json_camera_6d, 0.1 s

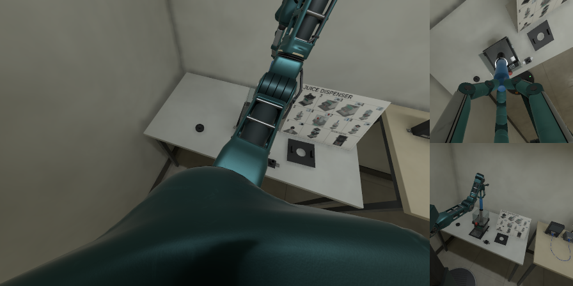R 225 -310 499, 3 46 89, 17 87 -46, 9, tips 0 -13 151, 12 7 151, -10 6 152. Base. Camera 792, 0 -47 -88
{"arm": {"position": [0.225, -0.310, 0.499], "rotation": [0.985, -0.163, 0.055, 0.170, 0.870, -0.462], "gripper": 0.009, "thumb": [0.000, -0.013, 0.151], "index": [0.012, 0.007, 0.151], "middle": [-0.010, 0.006, 0.152]}, "base": [0.000, 0.000, 0.000]}

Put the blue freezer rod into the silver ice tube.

{"arm": {"position": [0.224, -0.307, 0.504], "rotation": [0.985, -0.152, 0.075, 0.170, 0.868, -0.467], "gripper": 0.028, "thumb": [0.000, 0.014, 0.134], "index": [-0.021, -0.012, 0.124], "middle": [0.023, -0.013, 0.123]}, "base": [0.000, 0.000, 0.000]}
